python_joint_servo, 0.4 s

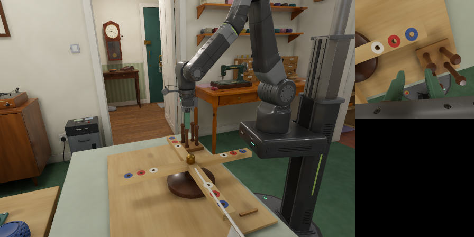R joints -16 31 102 0 46 17, 470 50 157, 0 0 -100, -2 -100 0, 35. Torso joints 451. Base. Camera 569 852 470, -7 -94 -33, -100 8 -3
arm.servo_j([-0.279, 0.545, 1.784, 0.002, 0.811, 0.300])
arm.gripper.move(0.035)
torso.move(0.451)
base.move(0.000, 0.000, 0.000)

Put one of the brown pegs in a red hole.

arm.servo_j([-0.203, 0.533, 1.797, -0.007, 0.812, 0.231])
